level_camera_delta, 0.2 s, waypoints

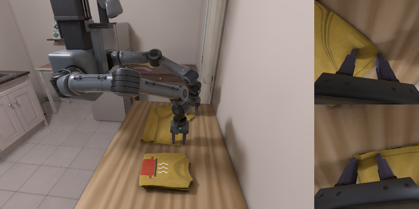R 109 610 702, 0 100 0, -99 0 13, 46. L 236 609 998, 0 100 0, 99 0 -13, 47. Base. Camera 624, -1 47 88, 100 2 0

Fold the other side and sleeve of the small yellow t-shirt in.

R499502500500500500502 L500502500500500500501
